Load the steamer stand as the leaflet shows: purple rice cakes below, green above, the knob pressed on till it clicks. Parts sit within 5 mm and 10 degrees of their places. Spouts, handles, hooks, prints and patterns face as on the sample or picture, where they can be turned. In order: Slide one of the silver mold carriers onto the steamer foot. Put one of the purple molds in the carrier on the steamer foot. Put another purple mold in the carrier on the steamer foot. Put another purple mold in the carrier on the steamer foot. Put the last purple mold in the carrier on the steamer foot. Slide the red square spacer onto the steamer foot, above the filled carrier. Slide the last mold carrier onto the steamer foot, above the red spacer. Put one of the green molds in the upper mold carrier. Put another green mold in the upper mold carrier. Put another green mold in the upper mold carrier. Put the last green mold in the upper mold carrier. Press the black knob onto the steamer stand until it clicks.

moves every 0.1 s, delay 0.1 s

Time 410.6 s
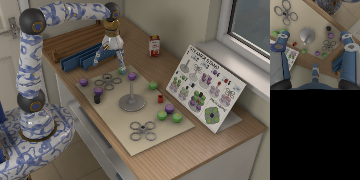C540 R476733577499600499443500582142t500418647i571541647m429541647e410657532

hold
R499502504500501500500t500506500i495497500m505497500
R498507510500502500500t500512500i490494500m510494500
R495515520500504500500t500511500i490494500m510494500
R493523530500506500500t500509499i491495499m509495499
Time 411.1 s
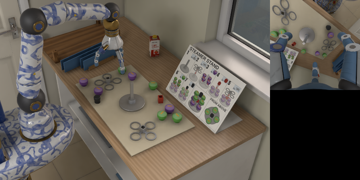C540 R475736581499600499446500584126t500429647i561535647m439535647e411658534

R491528537500508500500t500506500i491495500m509495500
R490531540501510500500t500505500i490495500m510495500
R490531541501511500500t500506500i490494500m510494500
R489532541501511500500t500507500i491495500m509495500
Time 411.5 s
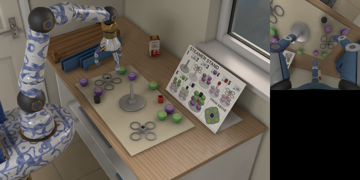C540 R472747595499600499456500590107t500436647i552530647m448530647e415659540

R489532542501511499500t500508500i496498500m504498500
R490532541501511499500t500508500i497498500m503498500
R490531540501511500500t500502500i499499500m501499500
R491531538501510500500t500503500i489493499m511493499
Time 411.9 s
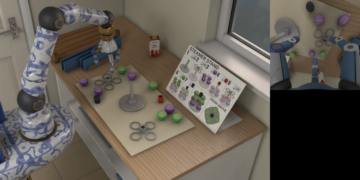C540 R467762614500600500473500596090t500445647i545526647m455526647e423666554

R492529533501508500500t500499500i499499500m501499500
R494526526501506499500t500504500
R496521517501504499500
R498514508
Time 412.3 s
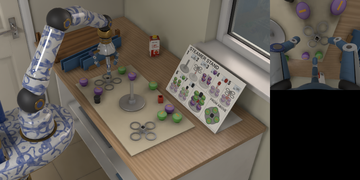C540 R465772625500600500482500598085t500447647i543525647m457525647e426671562

R500507503
hold
hold
hold
R500500500
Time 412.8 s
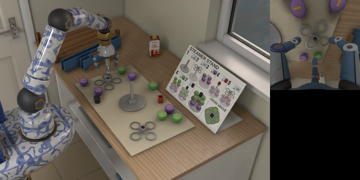C540 R464775626500600500482500598086t500449647i544525647m456525647e426673565

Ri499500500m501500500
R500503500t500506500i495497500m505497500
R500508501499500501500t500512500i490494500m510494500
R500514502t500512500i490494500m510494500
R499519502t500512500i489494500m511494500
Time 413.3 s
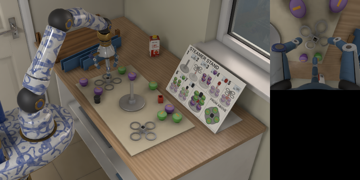C540 R464777626500600500482500598071t500457647i538522647m462522647e428675567

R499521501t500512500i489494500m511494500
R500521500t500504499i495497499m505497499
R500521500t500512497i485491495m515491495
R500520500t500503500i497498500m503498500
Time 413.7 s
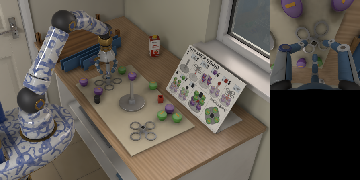C540 R464786627499600499482501598047t500468646i527516646m473516646e430678570

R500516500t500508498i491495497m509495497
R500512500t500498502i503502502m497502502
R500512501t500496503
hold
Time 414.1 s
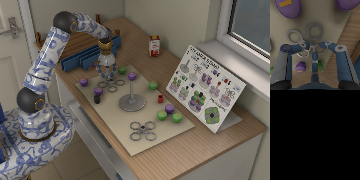C540 R464789626500600499483501598031t500476643i520511645m480511645e430679571

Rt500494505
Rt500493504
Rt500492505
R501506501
